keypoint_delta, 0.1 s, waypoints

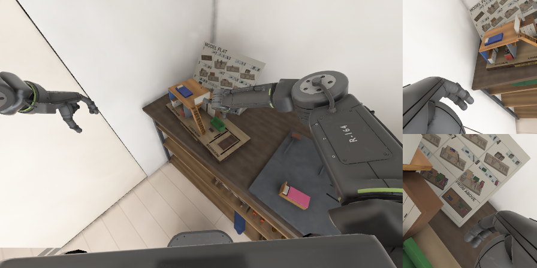R 133 526 525, 5 100 5, 62 -7 78, 45, tips 13 11 105, 20 69 105, 6 69 105, -9 33 55, -18 33 49. L -332 312 294, 0 100 0, -11 0 -99, 60, tips 13 -3 105, 20 -75 105, 5 -75 105, -8 -33 56, -18 -33 50. Base. Camera 641, 0 79 61, 100 0 0

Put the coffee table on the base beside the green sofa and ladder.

R564501479510498475477500520t500494500i500506500m500506500r500500500l501500499 L500500500500500505499500496t500500500i500500500m500501500r500500500l500500501 B500500500
